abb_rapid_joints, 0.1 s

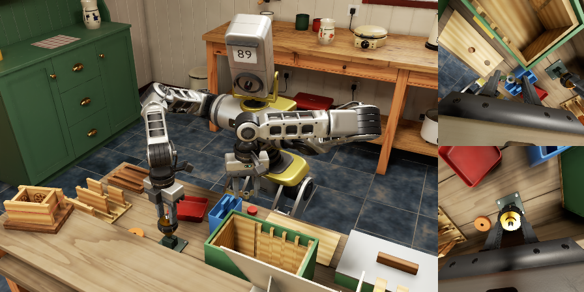R joints 118 -3 -121 57 -49 82 -131, 515 16 925, 0 0 -100, 0 100 0, 38. L joints 144 44 -122 109 -52 88 96, 376 194 1001, 0 0 -100, 68 -74 0, 44. Torso joints 275. Base. Camera 1100 675 1687, -67 -53 -52, -61 79 -2
T_ROB_R: MoveAbsJ [118.3,-2.9,-120.8,57.1,-48.8,82.2,-131.0], vmax, fine, tool0;
T_ROB_R: g_MoveTo 37.9;
T_ROB_L: MoveAbsJ [144.4,43.7,-122.2,108.6,-52.2,88.2,95.7], vmax, fine, tool0;
T_ROB_L: g_MoveTo 43.6;
Set_torso [275.1];
Set_base [0.0,0.0,0.0];

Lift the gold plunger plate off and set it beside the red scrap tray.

T_ROB_R: MoveAbsJ [118.1,-2.8,-120.9,57.5,-49.0,81.8,-130.7], vmax, fine, tool0;
T_ROB_L: g_MoveTo 33.7;
Set_base [0.0,-0.1,0.0];
